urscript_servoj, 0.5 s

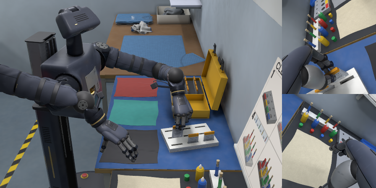R joints 30 134 -32 134 106 -35 26, 367 -395 211, 0 0 -100, 100 0 0, 96, tips 15 -12 123, 21 106 124, 4 106 125, -13 107 122, -28 104 102. L joints 69 17 -62 96 67 -75 7, 527 -59 120, 0 -1 -100, -47 88 -1, 2, tips 15 -38 125, 24 -55 125, 6 -55 126, -10 -42 57, -22 -41 51. Torso joints 585. Base. Camera 681 -1268 946, -22 85 -48, 97 25 -1
servoj([0.5243, 2.3353, -0.5552, 2.3458, 1.8475, -0.6022, 0.4460]) # right
rq_move(0) # right
set_thumb([0.015, -0.012, 0.123]) # right
set_index([0.021, 0.106, 0.124]) # right
set_middle([0.004, 0.106, 0.125]) # right
set_ring([-0.013, 0.107, 0.122]) # right
set_little([-0.028, 0.104, 0.102]) # right
servoj([1.2109, 0.3037, -1.0786, 1.6717, 1.1626, -1.3148, 0.1275]) # left
rq_move(249) # left
set_thumb([0.015, -0.038, 0.125]) # left
set_index([0.024, -0.055, 0.125]) # left
set_middle([0.006, -0.055, 0.126]) # left
set_ring([-0.010, -0.042, 0.057]) # left
set_little([-0.022, -0.041, 0.051]) # left
set_torso([0.585])
set_base([0.000, 0.000, 0.0000])

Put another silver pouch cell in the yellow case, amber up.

servoj([0.5243, 2.3345, -0.5584, 2.3458, 1.8460, -0.6005, 0.4453]) # right
servoj([1.2401, 0.4829, -0.9967, 1.8686, 1.1833, -1.4259, 0.3034]) # left
rq_move(255) # left
set_thumb([0.017, -0.053, 0.120]) # left
set_index([0.022, -0.048, 0.123]) # left
set_middle([0.005, -0.048, 0.123]) # left
set_ring([-0.011, -0.042, 0.056]) # left
set_little([-0.021, -0.041, 0.051]) # left
set_base([0.000, 0.000, -0.0003])
